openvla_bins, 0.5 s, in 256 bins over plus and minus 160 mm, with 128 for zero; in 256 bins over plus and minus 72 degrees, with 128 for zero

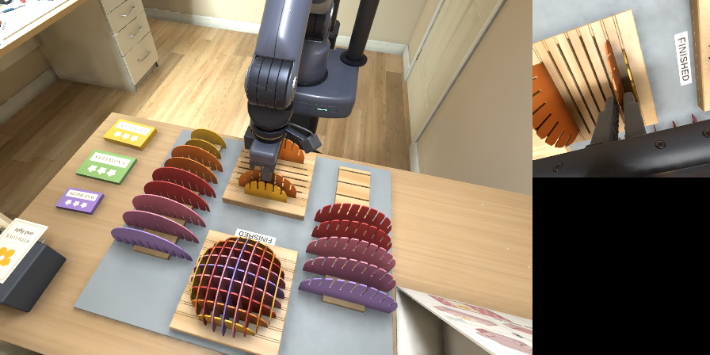R 3 -11 620, -2 60 80, -25 77 -59, 10. Base. Camera 1441, 2 -60 -80

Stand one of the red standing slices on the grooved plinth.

156 114 90 128 128 128 56 128 128 128
